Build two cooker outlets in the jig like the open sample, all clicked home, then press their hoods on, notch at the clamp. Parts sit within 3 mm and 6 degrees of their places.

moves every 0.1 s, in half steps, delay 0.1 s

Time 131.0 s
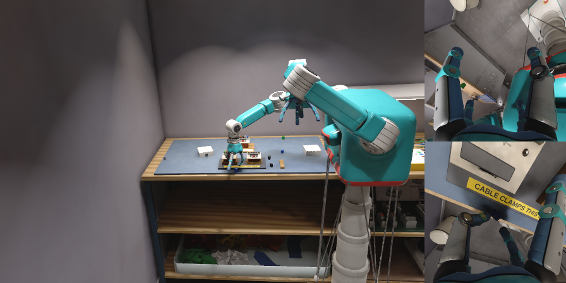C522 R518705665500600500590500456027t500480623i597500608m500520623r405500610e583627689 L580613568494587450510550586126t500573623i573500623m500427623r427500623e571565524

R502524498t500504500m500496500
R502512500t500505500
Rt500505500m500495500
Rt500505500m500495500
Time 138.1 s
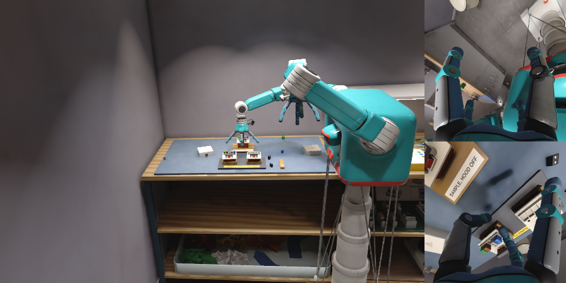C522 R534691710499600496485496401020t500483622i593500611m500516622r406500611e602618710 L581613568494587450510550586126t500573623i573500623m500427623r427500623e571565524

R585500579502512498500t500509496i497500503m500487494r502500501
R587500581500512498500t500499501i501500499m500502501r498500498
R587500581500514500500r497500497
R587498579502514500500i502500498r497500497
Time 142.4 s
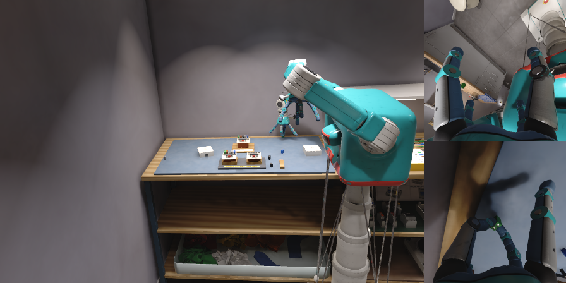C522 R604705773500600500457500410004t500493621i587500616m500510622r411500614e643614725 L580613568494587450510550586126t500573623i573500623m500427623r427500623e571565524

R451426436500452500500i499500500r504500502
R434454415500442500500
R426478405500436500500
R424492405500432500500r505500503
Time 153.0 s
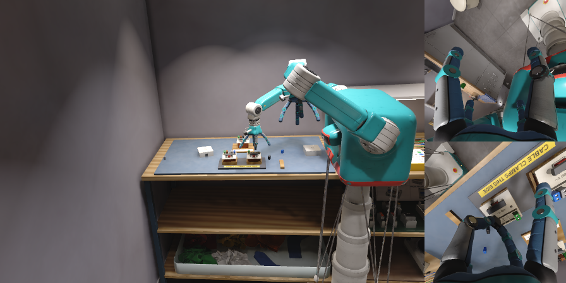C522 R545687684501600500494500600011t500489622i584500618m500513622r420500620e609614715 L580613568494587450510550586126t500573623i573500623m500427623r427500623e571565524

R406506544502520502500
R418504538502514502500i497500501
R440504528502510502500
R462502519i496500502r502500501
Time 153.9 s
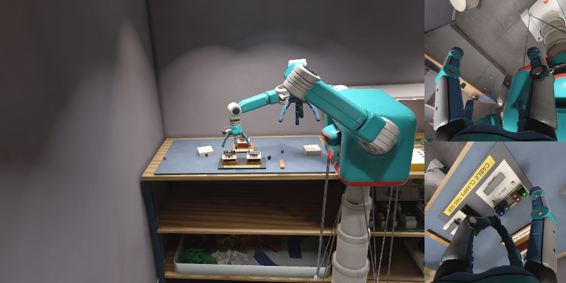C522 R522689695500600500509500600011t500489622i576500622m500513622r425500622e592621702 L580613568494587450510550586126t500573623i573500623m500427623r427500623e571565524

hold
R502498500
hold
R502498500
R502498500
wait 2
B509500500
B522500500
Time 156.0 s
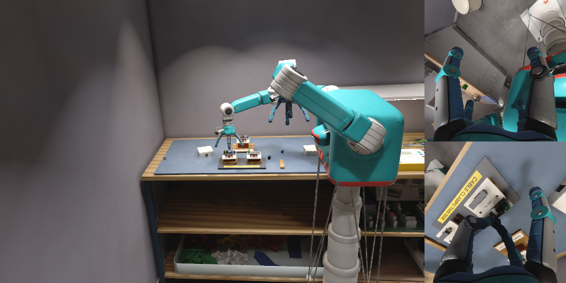C522 R511689697500600500510500600010t500489622i576500622m500513622r425500622e582621703 L570613569494587450510550586126t500573623i573500623m500427623r427500623e560565525

hold
hold
hold
hold
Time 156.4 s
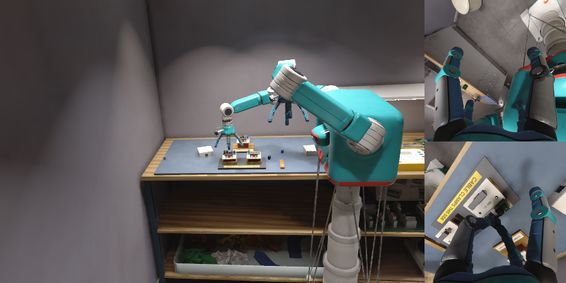C522 R511689697500600500510500600010t500489622i576500622m500513622r425500622e582621703 L570613569494587450510550586126t500573623i573500623m500427623r427500623e560565525

hold
R502504498502500498500
R503512496503500496500
R501518496
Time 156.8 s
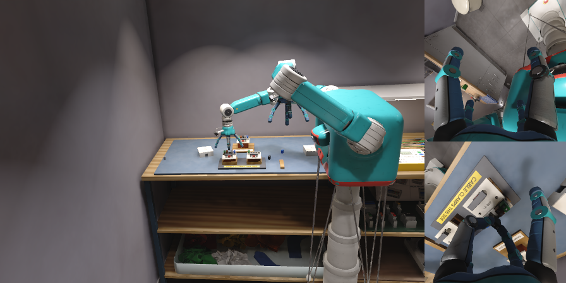C522 R511690696501600501510499600010t500489622i576500622m500513622r425500622e581621703 L570613569494587450510550586126t500573623i573500623m500427623r427500623e560565525

R500522498
R502520500
R502516498
R502512498
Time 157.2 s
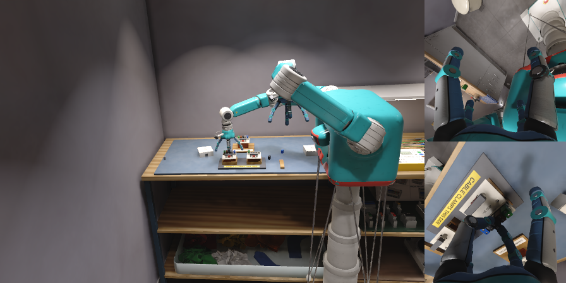C522 R511695696502600501510498600010t500489622i576500622m500513622r425500622e580624701 L570613569494587450510550586126t500573623i573500623m500427623r427500623e560565525

R502510500
R502504500
hold
hold
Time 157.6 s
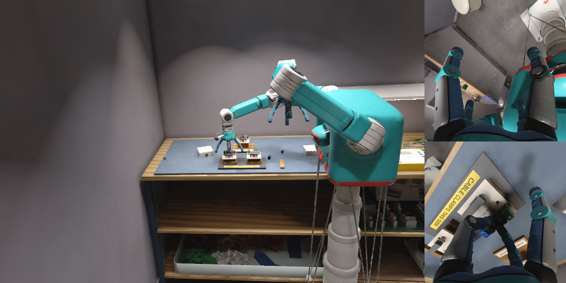C522 R511697696502600501510498600010t500489622i576500622m500513622r425500622e580625701 L570613569494587450510550586126t500573623i573500623m500427623r427500623e560565525

R502508500
R504516501
R504522503
R506528503
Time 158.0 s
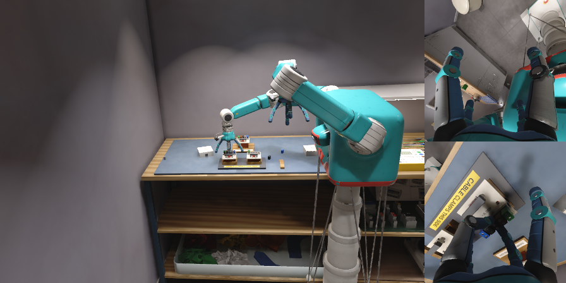C522 R511697696501600502510498600010t500489622i576500622m500513622r425500622e580625701 L570613569494587450510550586126t500573623i573500623m500427623r427500623e560565525

Rt500533469m500457451
R504524503
R502512502
R502498500
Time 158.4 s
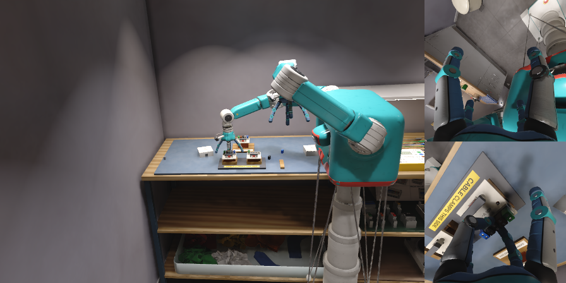C522 R511698696501600501510499600010t500490621i576500622m500514622r425500622e580626701 L570613569494587450510550586126t500573623i573500623m500427623r427500623e560565525

R500494500
R500490500
hold
R502492500
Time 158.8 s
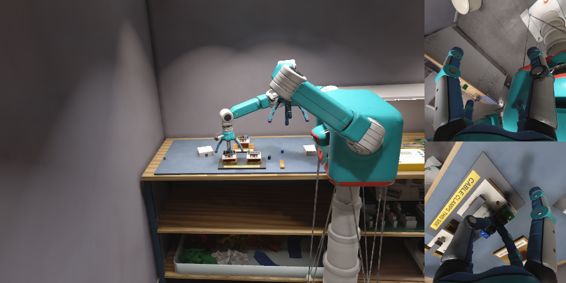C522 R511697696502600501509498600010t500490621i576500622m500514622r425500622e580625701 L570613569494587450510550586126t500573623i573500623m500427623r427500623e560565525

hold
hold
hold
hold
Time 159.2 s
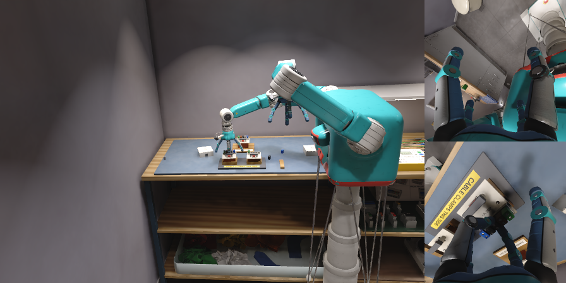C522 R511697696502600501510498600010t500490621i576500622m500514622r425500622e580625701 L570613569494587450510550586126t500573623i573500623m500427623r427500623e560565525

hold
R500494500
hold
hold
hold
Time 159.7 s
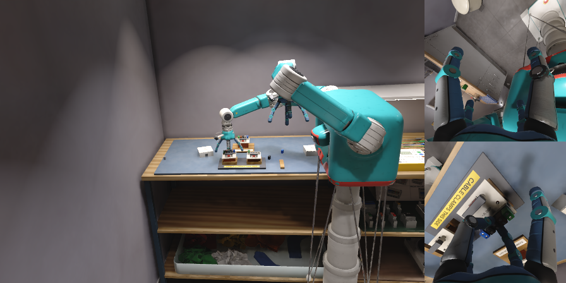C522 R511696696502600501510498600010t500490621i576500622m500514622r425500622e580625701 L570613569494587450510550586126t500573623i573500623m500427623r427500623e560565525

R502500498t500519487m500471480
R502504498t500501500m500499500
Rt500499500m500501500
Rt500498500m500502500
Rt500498499m500502499
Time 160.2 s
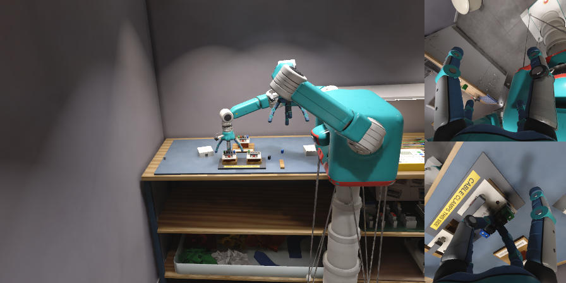C522 R511697696502600501510498600015t500488622i576500622m500516623r425500622e580625701 L570613569494587450510550586126t500573623i573500623m500427623r427500623e560565525

hold
Rt500499499
R502494500500498500500
R506478503500488500500t500498501i507500497r493500496
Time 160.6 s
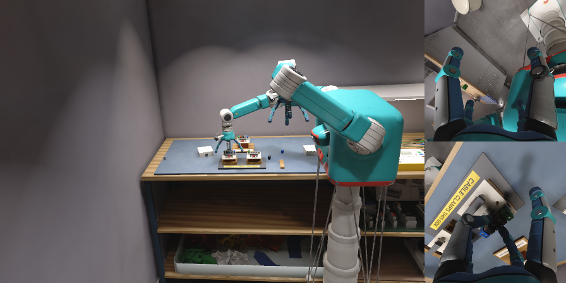C522 R511697696502600501509498600018t500486621i576500622m500517622r425500622e580625701 L570613569494587450510550586126t500573623i573500623m500427623r427500623e560565525

R511462508500476500500t500497502i512500493m500501501r488500494
R519466516500450500500t500497502i515500491r486500492
R529478522500426500500i515500489m500501501r484500489
R532488524498416502500t500503499i510500493m500495498r491500493
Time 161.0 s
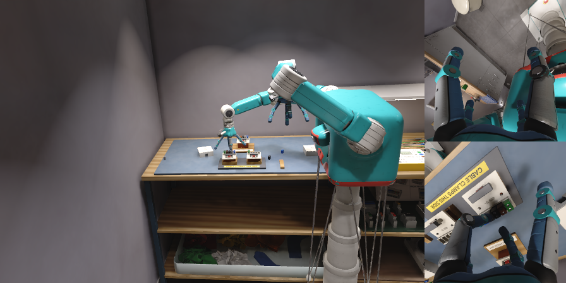C522 R514691698501600502481498598022t500483623i588500615m500518623r412500616e583622704 L570613569494587450510550586126t500573623i573500623m500427623r427500623e560565525

R532492524498416502500t500501500i506500495m500499500r494500495
R530496524498414500500t500500501r497500497
R528496524498414500500t500498501r498500498
R528500524498414500500t500499500r498500498
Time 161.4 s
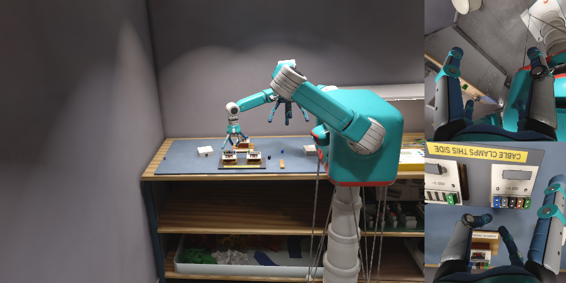C522 R520690704500600501426499568020t500483623i596500609m500517623r406500610e590620710 L570613569494587450510550586126t500573623i573500623m500427623r427500623e560565525

R530504524498416500500r497500497
R527514521498426500500
R519520516500442500500
R511514508500468500500
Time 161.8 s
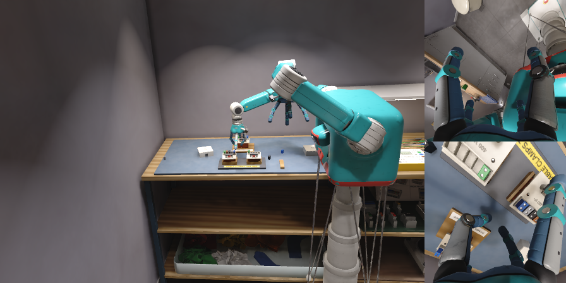C522 R526693708500600500401500517021t500483623i596500608m500517623r406500610e595620714 L570613569494587450510550586126t500573623i573500623m500427623r427500623e560565525

R504504503500488500500
hold
R502496498
R502496498
hold
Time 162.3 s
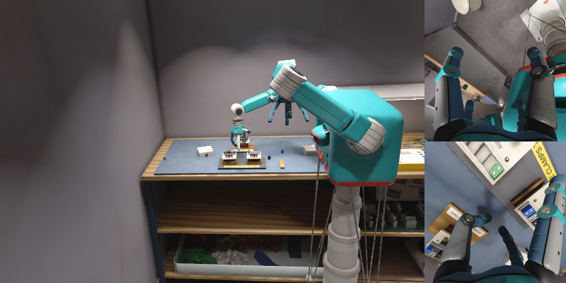C522 R527694709500600500400500507021t500483623i596500608m500517623r406500610e596621714 L570613569494587450510550586126t500573623i573500623m500427623r427500623e560565525

B505500500
B513500500
B521500500
B529500500
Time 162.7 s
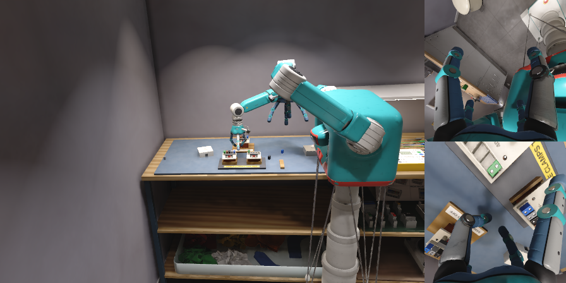C522 R525694709500600500400500507021t500483623i596500608m500517623r406500610e593621715 L568613569494587450510550586126t500573623i573500623m500427623r427500623e558565525

B537500500
B545500500
B552500500
B558500499
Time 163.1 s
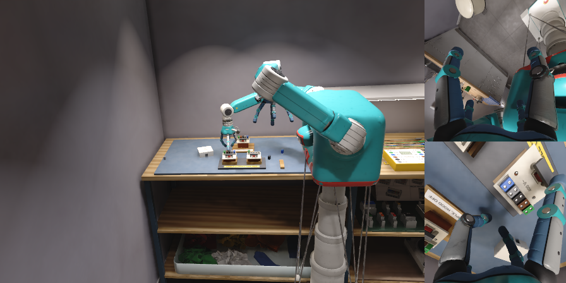C522 R509694711500600500400500507021t500483623i596500608m500517623r406500610e578621716 L552613571494587450510550586126t500573623i573500623m500427623r427500623e542565527

B563500499
B566500499
B568500499
B570500499
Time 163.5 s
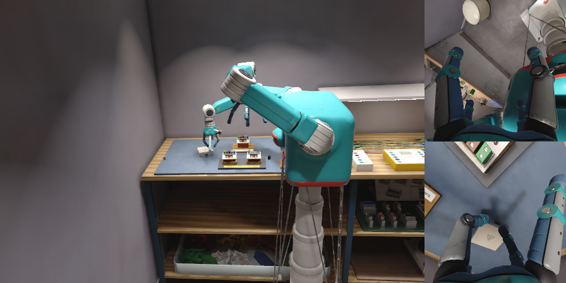C522 R482694714500600500400500507021t500483623i596500608m500517623r406500611e551621719 L525613574494587450510550586126t500573623i573500623m500427623r427500623e516565529

B570500499
B569500499
B567500499
B563500499
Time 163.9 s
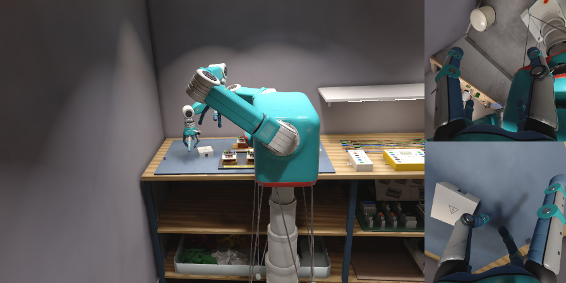C522 R452694717500600500400500507021t500483623i596500608m500517623r406500611e521621722 L495613577494587450510550586126t500573623i573500623m500427623r427500623e486565533

B558499499
B552499499
B545499501
R504496499500500500500 B538499503
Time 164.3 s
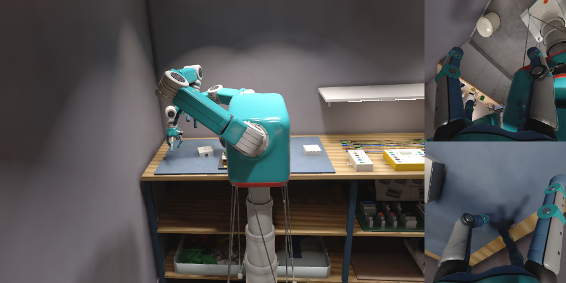C522 R427694720500600500400500508021t500483623i596500608m500517623r406500611e497621725 L469613581494587450510550586126t500573623i573500623m500427623r427500623e460565536

B530499503
B522499503
B512499503
R506494501
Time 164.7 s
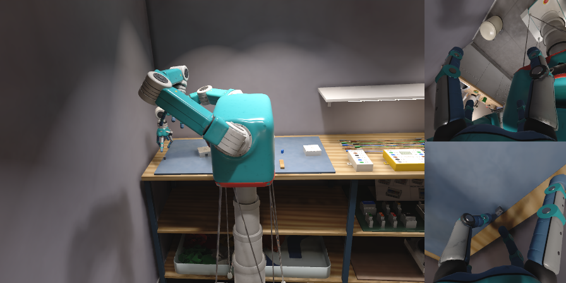C522 R414695722501600500400501508021t500483623i596500608m500517623r406500611e484621727 L456613582494587450510550586126t500573623i573500623m500427623r427500623e447565537

hold
hold
hold
hold
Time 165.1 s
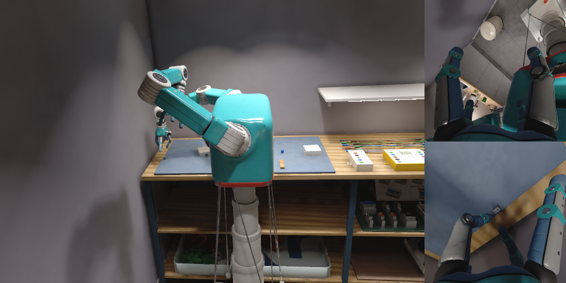C522 R413694722500600500400500507021t500483623i596500608m500517623r406500611e482621727 L456613582494587450510550586126t500573623i573500623m500427623r427500623e446565537

hold
hold
hold
hold
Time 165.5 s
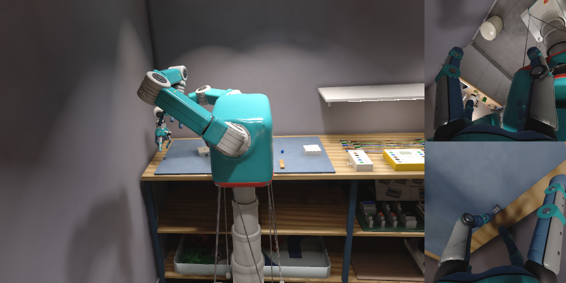C522 R412694721500600500400500507021t500483623i596500608m500517623r406500611e482621727 L455613582494587450510550586126t500573623i573500623m500427623r427500623e446565537

hold
hold
hold
hold
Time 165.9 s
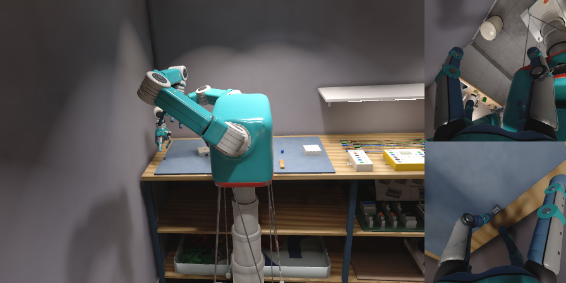C522 R412694721500600500400500507021t500483623i596500608m500517623r406500611e482621727 L455613582494587450510550586126t500573623i573500623m500427623r427500623e446565537

hold
hold
R500518500
R498540500
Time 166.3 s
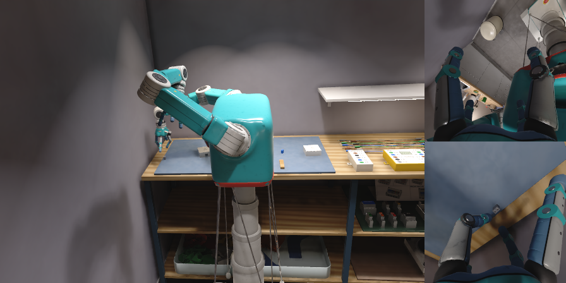C522 R412694721500600500400500507021t500483623i596500608m500517623r406500611e482621727 L455613582494587450510550586126t500573623i573500623m500427623r427500623e446565537

R498556500
R498558500500498500500
R500546500
R502532500t500504500m500496500r498500498
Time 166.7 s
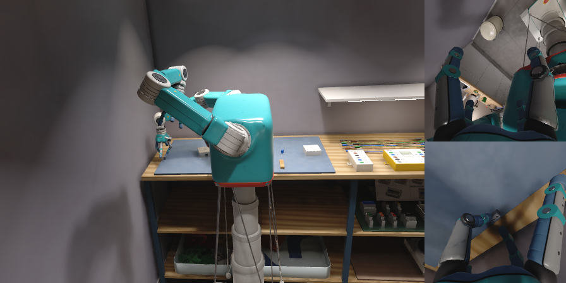C522 R412705722500600500400500507021t500483623i596500608m500517623r406500611e479627724 L455613582494587450510550586126t500573623i573500623m500427623r427500623e446565537

R502516500t500505500
R502504500m500495500
Rt500505500m500495500
Rt500505500m500495500
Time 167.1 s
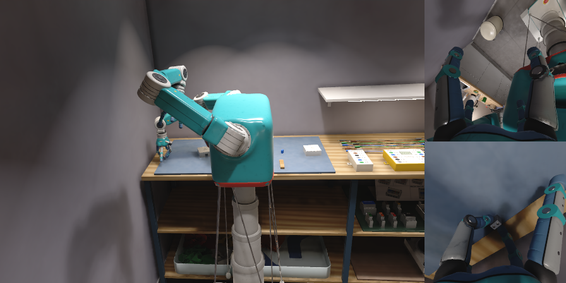C522 R412710722500600500400500506013t500487623i596500608m500514623r407500611e479630723 L455613582494587450510550586126t500573623i573500623m500427623r427500623e446565537

Rt500505500m500495500
Rt500507496m500489494
R502494500500502500500t500521484i497500502m500469475r500500499
R504476499500510500500t500531470i495500504m500458452r502500502
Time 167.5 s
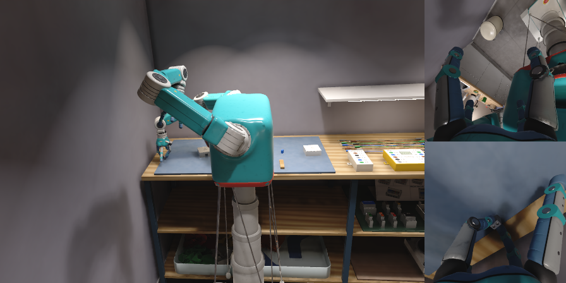C522 R412710722500600500400500506008t500490624i596500608m500511624r407500611e479630723 L455613582494587450510550586126t500573623i573500623m500427623r427500623e446565537

R511456496500522500500t500534466i495500504m500458446r504500503
R530446491500548500500i495500504m500457447r505500503
R550450483500574500500t500532469i495500504r505500503
R559462480500586500500i495500504r506500504
